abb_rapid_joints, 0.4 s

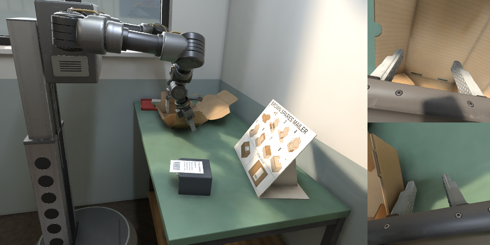R joints 86 6 -120 95 -51 -30 -8, 545 -39 914, 40 11 -91, 8 -99 -9, 48. L joints 86 20 -112 93 -67 -5 77, 511 163 926, 0 0 -100, 100 8 0, 86. Torso joints 857. Base. Camera 203 -1137 1407, 25 89 -38, 97 -24 6
T_ROB_R: MoveAbsJ [85.9,6.3,-120.3,95.2,-51.1,-30.1,-8.3], vmax, fine, tool0;
T_ROB_R: g_MoveTo 47.8;
T_ROB_L: MoveAbsJ [85.8,19.8,-111.7,93.1,-67.3,-5.1,77.4], vmax, fine, tool0;
T_ROB_L: g_MoveTo 86.2;
Set_torso [857.3];
Set_base [0.0,0.0,0.0];

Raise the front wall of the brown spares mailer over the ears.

T_ROB_R: MoveAbsJ [82.9,1.7,-124.1,92.0,-52.8,-39.3,-6.2], vmax, fine, tool0;
T_ROB_L: MoveAbsJ [85.7,19.8,-111.7,93.1,-67.2,-5.2,77.4], vmax, fine, tool0;
